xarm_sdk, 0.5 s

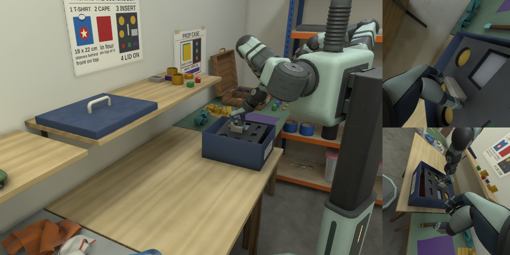R 400 -280 282, 0 0 -100, 31 95 0, 35, tips 12 15 104, 17 63 106, 3 63 105, -11 64 102. L 454 -2 140, -3 6 -100, -92 -38 1, 41, tips 13 -1 106, 13 -72 107, 5 -37 53, -8 -37 46. Base. Camera -429 994 693, 72 -58 -39, -63 -78 0
right.set_servo_cartesian([399.6, -280.3, 282.0, 179.8, -0.1, 162.2])
right.set_gripper_position(372)
right.move_thumb(12.4, 15.3, 104.2)
right.move_index(17.5, 63.2, 105.6)
right.move_middle(3.2, 63.3, 105.1)
right.move_ring(-10.8, 63.7, 102.3)
left.set_servo_cartesian([454.0, -1.9, 139.8, 179.7, 4.0, -67.5])
left.set_gripper_position(429)
left.move_thumb(13.4, -1.5, 106.3)
left.move_index(13.2, -72.1, 106.7)
left.move_middle(5.4, -37.5, 53.1)
left.move_ring(-8.3, -36.5, 46.4)
base.move(0.0, 0.0, 0.0)

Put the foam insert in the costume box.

right.set_servo_cartesian([399.4, -280.1, 282.1, 179.8, 0.0, 162.2])
right.move_thumb(12.5, 15.1, 104.2)
right.move_index(17.4, 63.5, 105.6)
right.move_middle(3.3, 63.4, 105.1)
right.move_ring(-10.8, 64.1, 102.3)
left.set_servo_cartesian([454.5, -1.9, 132.9, 179.6, 4.0, -67.3])
left.set_gripper_position(269)
left.move_thumb(13.7, -9.5, 107.2)
left.move_index(13.0, -63.2, 106.6)
left.move_ring(-8.2, -36.6, 46.3)
base.move(0.1, 0.0, 0.0)
